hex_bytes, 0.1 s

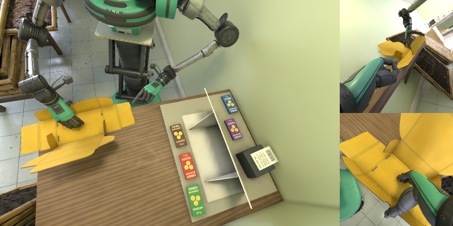R -367 729 306, -5 94 34, 49 32 -81, 96, tips 16 -10 123, 21 105 124, 4 103 125, -12 107 122, -28 104 102. L -61 766 410, -43 75 -50, 48 66 58, 0, tips 33 -78 94, 28 -106 124, 5 -40 64, -10 -38 59, -22 -37 55. Base. Camera 1606, 11 91 41, 99 -12 0

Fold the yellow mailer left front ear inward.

80080080080080080001580080080080080080080381D80480080080080080080079A76D81F72A7C77C0FFF800800800800800800800800800800800800800800800800800800
